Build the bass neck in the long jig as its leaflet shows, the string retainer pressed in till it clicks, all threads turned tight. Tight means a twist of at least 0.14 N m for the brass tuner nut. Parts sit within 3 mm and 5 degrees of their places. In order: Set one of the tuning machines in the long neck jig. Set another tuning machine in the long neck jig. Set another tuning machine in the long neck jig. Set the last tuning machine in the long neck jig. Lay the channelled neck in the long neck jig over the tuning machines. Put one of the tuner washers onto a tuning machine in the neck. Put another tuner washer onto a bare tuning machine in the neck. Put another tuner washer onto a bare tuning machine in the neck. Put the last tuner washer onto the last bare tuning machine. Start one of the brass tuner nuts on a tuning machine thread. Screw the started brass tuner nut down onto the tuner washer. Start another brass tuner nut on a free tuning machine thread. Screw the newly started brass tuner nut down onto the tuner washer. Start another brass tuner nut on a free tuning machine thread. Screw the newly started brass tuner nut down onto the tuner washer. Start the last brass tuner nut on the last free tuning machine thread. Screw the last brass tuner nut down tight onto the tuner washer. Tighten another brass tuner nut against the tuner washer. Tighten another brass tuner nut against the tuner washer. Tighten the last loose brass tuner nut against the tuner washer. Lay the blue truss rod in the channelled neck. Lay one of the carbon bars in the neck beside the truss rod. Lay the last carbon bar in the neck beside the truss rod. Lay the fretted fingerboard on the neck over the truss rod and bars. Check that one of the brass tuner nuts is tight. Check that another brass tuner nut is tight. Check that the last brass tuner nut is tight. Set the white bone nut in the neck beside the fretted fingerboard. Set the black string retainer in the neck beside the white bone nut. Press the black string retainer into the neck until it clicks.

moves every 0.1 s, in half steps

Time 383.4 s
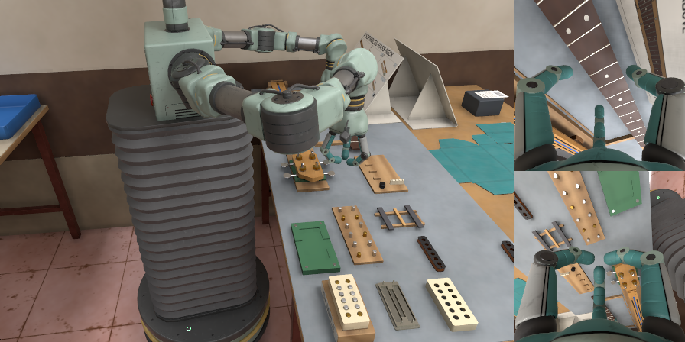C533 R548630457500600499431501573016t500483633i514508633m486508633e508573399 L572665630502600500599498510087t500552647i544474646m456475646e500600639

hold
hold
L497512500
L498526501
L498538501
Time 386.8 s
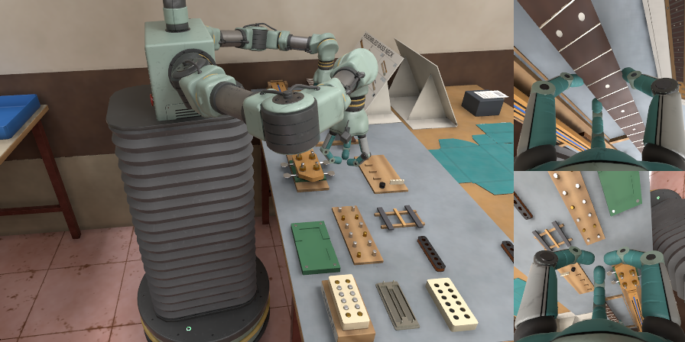C533 R549630457500600499431500573016t500483633i514508633m486508633e508573399 L564664630503600501599497510056t500544647i525481645m475481645e492600648

L383464488t500487498i497506499m503507499
L382470490i498506499m502506499
L380474488t500488498i499506499m501506499
L380478488498502501500t500489498i499505499m501506499
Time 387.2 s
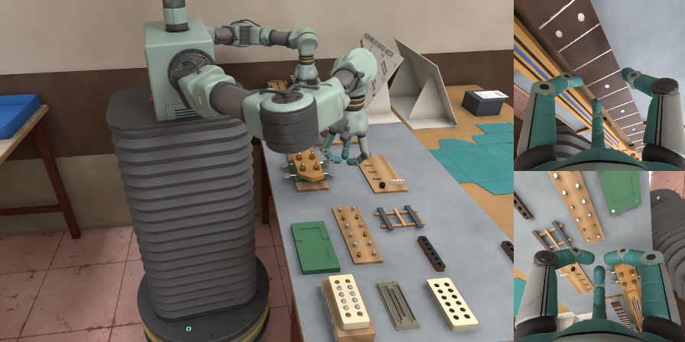C533 R548630457500600499431501573016t500483633i514508633m486508633e508573399 L545658628503600500599497510057t500544647i526480645m474480645e477599659

L382488487i500505499m501505499
L392496489i499506499
L418510492498500501500i498506499m502506499
L451520495t500487498i497507499m503507499
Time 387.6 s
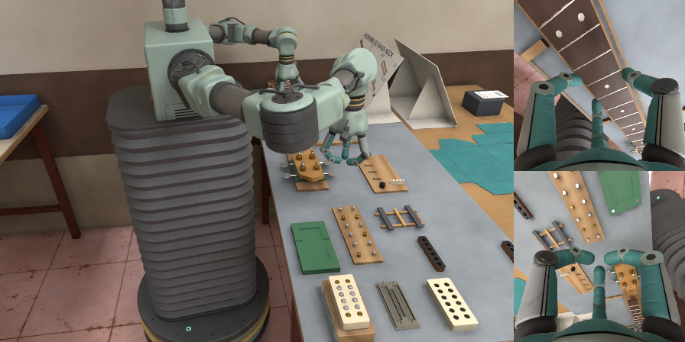C533 R548630457500600499431501573016t500483633i514508633m486508633e508573400 L525657626503600499600497509057t500544647i526480645m474480645e463599665

L479518497
L494510500498500501500
Lt500488498i498506499m502506499
Lt500490498i500505499m500506499
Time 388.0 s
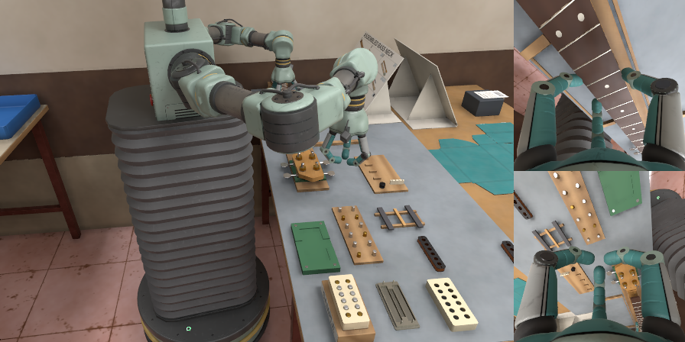C533 R549630457500600499431501573016t500483633i514508633m486508633e508573400 L521660626502600499600498510057t500544647i526480645m474480645e461600666

Li501505500m499505500
Lt500491499i502504500m498504500
L499502498499498498500t500490498i500505499m500505499
L500508497m501506499
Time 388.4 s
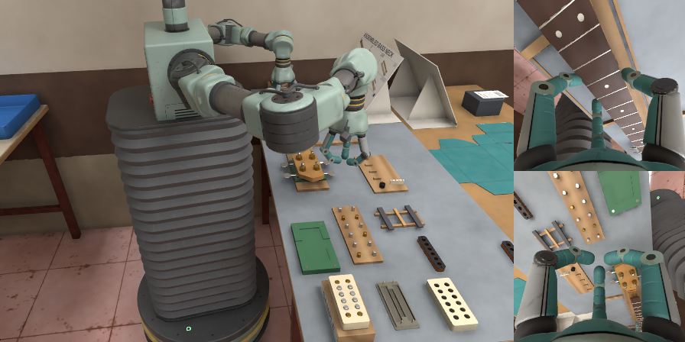C533 R548630457500600499431501573016t500483633i514508633m486508633e508573400 L521660626502600498600498510058t500544647i527479646m473479646e461600666

L500512497i499506499
L502510499t500488498i497507499m503507499
L500506500t500487498i496507499
L497504500
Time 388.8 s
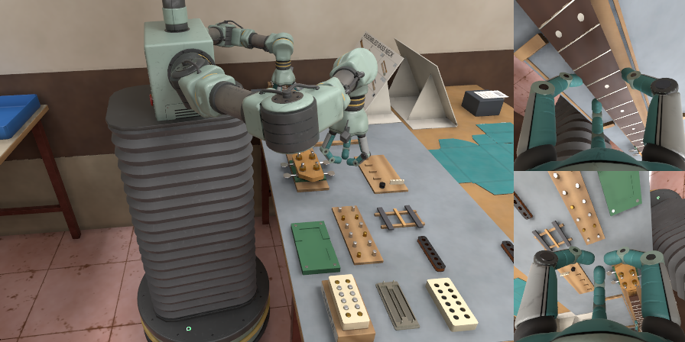C533 R549630457500600499431501573016t500483633i514508633m486508633e508573400 L522662625502600498599498510057t500544647i526480645m474480645e461601665

L496504498t500488498i498506499
L496504498t500490498i500506499m501506499
L496504498503500500500t500491499i502504500m499505500
L497502500t500492499i502504500m498504500
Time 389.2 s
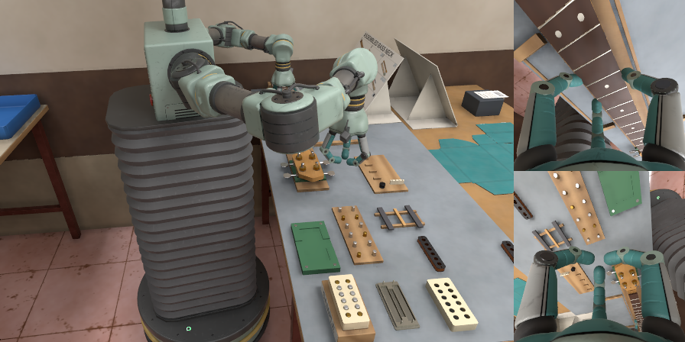C533 R548630457500600499431501573016t500483633i514508633m486508633e508573400 L522664625503600498599498510057t500544647i526480645m474479646e461602665

L497500500
L497500500t500491498i500504499m499505499
Lt500490498i499505499m501506499
Lt500489498i498506499m502506499
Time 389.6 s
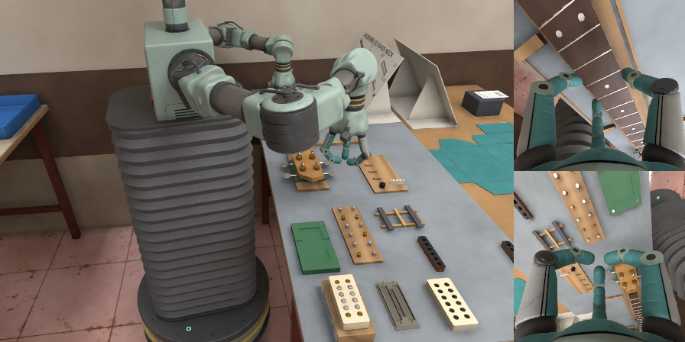C533 R548630457500600499431501573016t500483633i514508633m486508633e508573400 L522664625502600499599498510058t500544647i527480645m474480645e462602665

Lt500487497i495507498m505507498
L497498500t500486497m505508498
Lm504507498
Lt500487498i497506499m503507499
Lt500488498i498506499m502506499
L497498500t500491498i499504499m501504499
Lt500497500i499501500m501502500
Lt500501500i501500500m499500500
Lt500502500i502499500m498499500
Lt500503500i503499500m497499500
Lt500503500i504498500m496498500
Lt500507500i512496501m488496501
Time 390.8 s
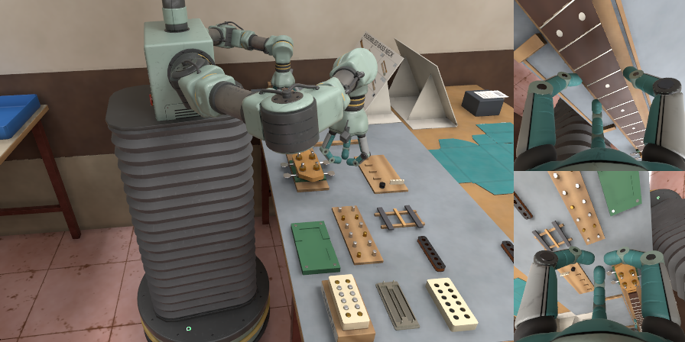C533 R548630457500600499431501573016t500483633i514508633m486508633e508573400 L521664625502600499599498510064t500548647i529478645m471478646e462602665

Lt500504500i512497501m488497501
Lt500499500m490498501
Li505500500
Lm497500500
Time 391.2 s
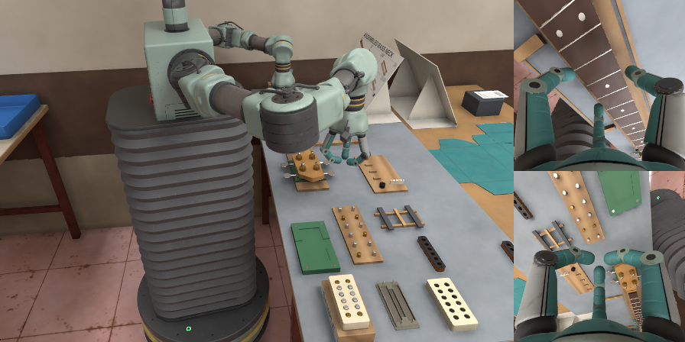C533 R548630457500600499431501573016t500483633i514508633m486508633e508573400 L522664625502600499599498510080t500550647i540475646m460475647e462602665

hold
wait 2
Rt500498502i503501502m498501502
Rt500484511i515508511m486508511
Rt500463516i535520517m465520517
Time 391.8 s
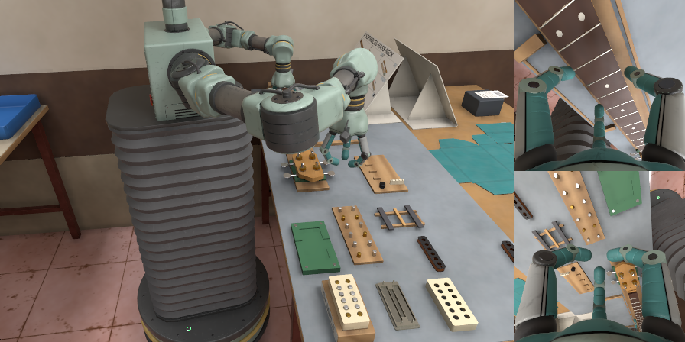C533 R548630457500600499431501573036t500473641i523513641m478513641e508573400 L522664625502600499599498510081t500549647i541476646m458475647e462602665

Rt500447511i544526512m455526512
Rt500453502i539522503m461523503
Rt500472497i526515496m474515496
hold
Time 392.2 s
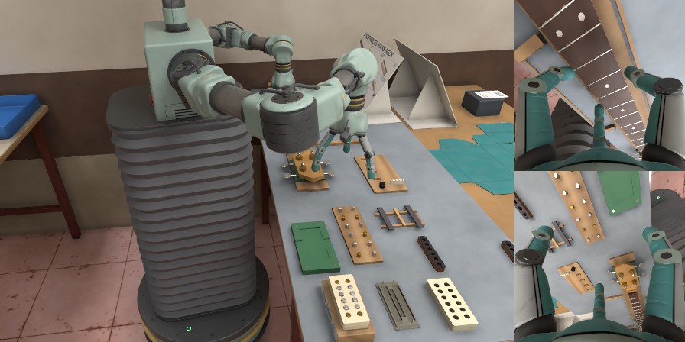C533 R548630457500600499431501573142t500420647i568539648m432539648e508573400 L522664625502600499599498510081t500549647i541476646m458475647e462602665

Ri505503498
hold
R495500504500494500500t500512500i493496500m507496500 L497492500
R494502511500484500500t500513500i489494500m510494500 L497484500
R490506519500470500500t500511500i490494500m510494500 L497468500
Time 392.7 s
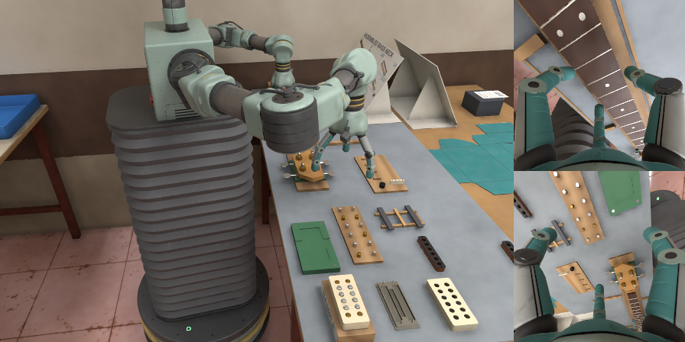C533 R548630457500600499429501571130t500429647i564537647m436537647e508573400 L521664625502600499599498510081t500549647i541476646m458475647e462602665

R487510528500458500500t500506499i491495499m509495499 L495454504500498500500
R485514532500448500500t500505500i490495500m509494500 L485436510500496500500
R482516534500444500500t500505500i490494500m510494500 L470418521501492502500
R484514536500442500500t500506500i490494500m510494500 L455400534501488502500
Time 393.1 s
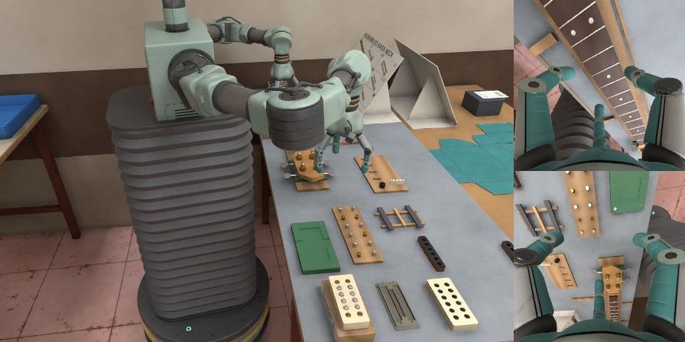C533 R547633462500600499413501548106t500436647i551530647m448530647e511573402 L520654627502600499599498512081t500549647i542476646m458475647e460597667

R482514534500444500500t500507500i490494500m510494500 L444388542501484502500
R484514536500444500500t500508500i490494500m510494500 L439390546500482503500
R482516534500444500500t500508500i490494500m510494500 L442402543500482503500
R484516536500442500500t500508500i490494500m510494500 L452426537500486503500
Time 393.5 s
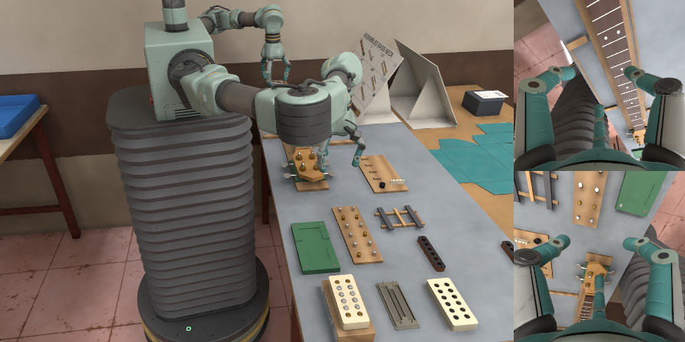C533 R544635468500600499402500521084t500444647i541524647m458524647e515573405 L511638633501600500598499521081t500549647i542476646m458475647e450588670

R485516534500442500500t500508500i490494500m511494500 L464452526500490500500
R485516534500444500500t500510500i489494500m511494500e525492523 L476476516500494500500
R485516534500444500500t500512500i489494500m511494500
R485516534502444499500t500512500i489494500m511494500
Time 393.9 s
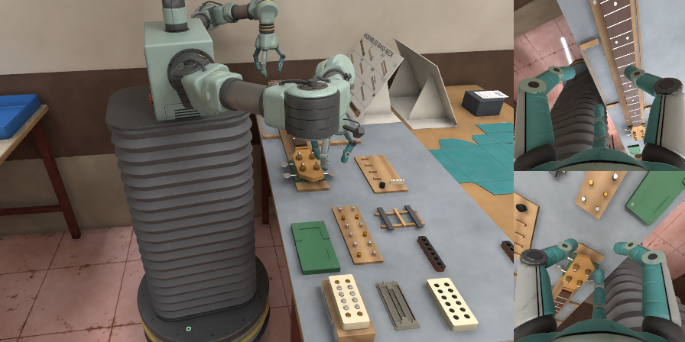C533 R542638474500600499401500487057t500456647i529516647m471517647e519572409 L506630638501600500596499527081t500549647i542476646m458475647e444585671

R485518534500442500500t500513500i495497500m505497500
R485518534501444502500t500513500i495497500m505497500
R482516534500444500500i499499500m501499500
R482516534500444500500t500503499i493496498m507496498
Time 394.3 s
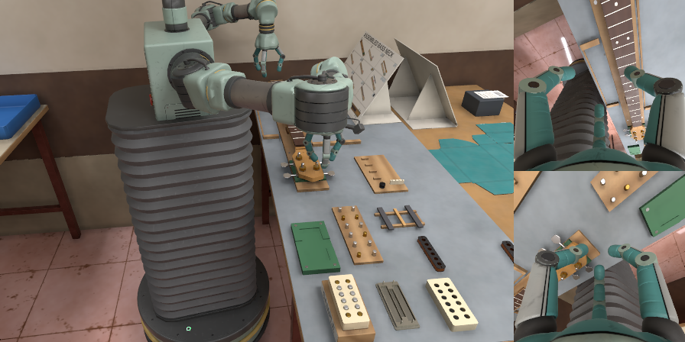C533 R539642481501600499413500451033t500474647i520512647m480512647e524572413 L506630638501600500596499527081t500549647i542476646m458475647e444585671

R482516534502442499500t500504500i499499500m501499500
R485518534500442500500t500504499i496498499m504498499
R484518533500444500500t500508497i492496496m508496496
R485518534500444500500t500501500i502501500m499501500 L499496498
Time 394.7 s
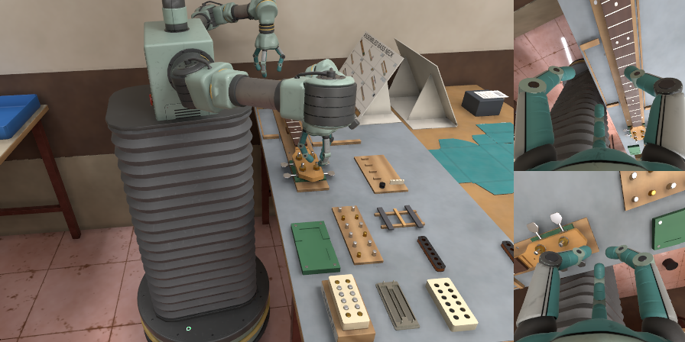C533 R537645487501600499435500424021t500479646i515509645m485509645e528572419 L506630638501600500596499527081t500549647i542476646m458475647e444585671

R485518534500444500500e527496537
R485520534500444500500e527496537
R484520533500444500500e527496543
R484520533500444500500
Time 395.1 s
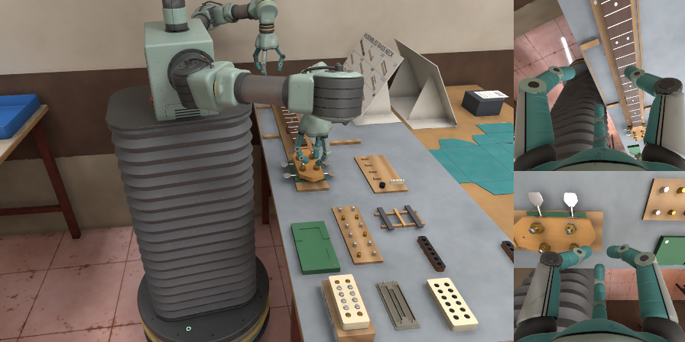C533 R535649493501600499463500407027t500478646i519511646m482511646e533572425 L506630638501600500596499527081t500549647i542476646m458475647e444585671

R484520533501442502500
R484520533501442502500
R485522534500444500500
R485524534500444500500
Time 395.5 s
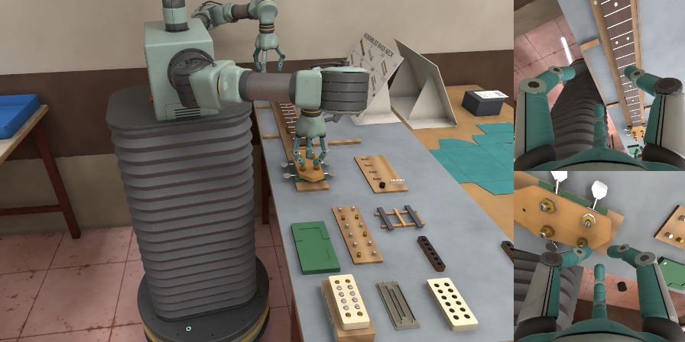C533 R532653499501600500496500400027t500478646i519511646m482511646e537572432 L506630638501600500596499527081t500549647i542476646m458475647e444585671

R485526534502444499500
R485526532502448499500
R486528526500456500500
R490522516500468500500
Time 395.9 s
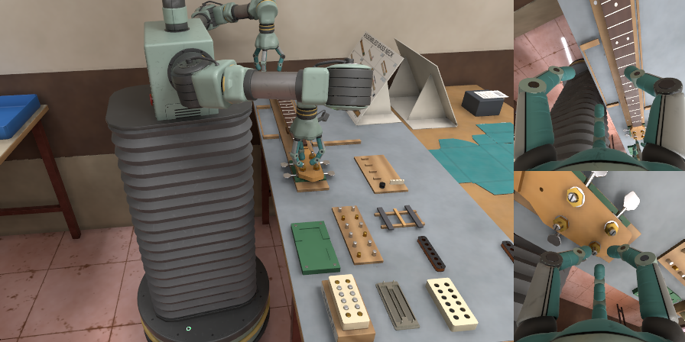C533 R530658505501600500528500404027t500478646i519511646m482511646e541574440 L506630638501600500596499527081t500549647i542476646m458475647e444585671

R494512508
hold
hold
hold
hold
